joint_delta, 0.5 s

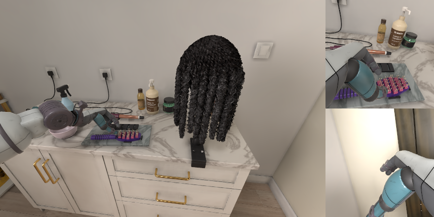R joints 11 82 90 137 54 -109 91, 436 -559 554, 80 -12 -58, 17 -89 43, 119, tips 21 -14 152, 30 130 154, 6 130 155. L joints 87 70 -55 110 70 -42 65, 781 288 79, 14 -63 -77, -98 -20 -1, 20, tips 22 -29 153, 23 -86 155, 9 -54 93. Torso joints 306. Base. Head 6 29. Camera 261 9 483, 87 9 -48, 10 -100 0

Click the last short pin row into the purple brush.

R500500500500500501500500 L590434463522374257495488t499493500i502512500m500500500 B500500500
